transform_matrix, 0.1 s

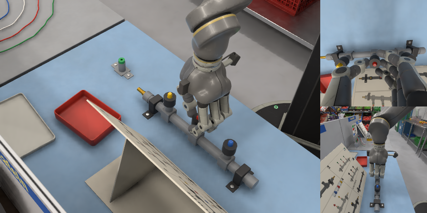R 599 -316 104, 0 0 -100, 47 88 0, 27, tips 0 -23 175, 30 16 176, 0 27 179, -30 16 176. Camera 1212 -143 865, -60 -27 -76, -44 90 3
matrix: -0.881 0.473 0.003 0.599 0.473 0.881 -0.003 -0.316 -0.004 -0.001 -1.000 0.104; gripper: 0.027; thumb: 0.000 -0.023 0.175; index: 0.030 0.016 0.176; middle: 0.000 0.027 0.179; ring: -0.030 0.016 0.176

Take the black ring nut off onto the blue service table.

matrix: -0.999 0.044 0.004 0.601 0.044 0.999 -0.001 -0.315 -0.004 -0.001 -1.000 0.106; gripper: 0.012; thumb: 0.000 -0.014 0.172; index: 0.030 0.017 0.176; middle: 0.000 0.016 0.175; ring: -0.030 0.017 0.176
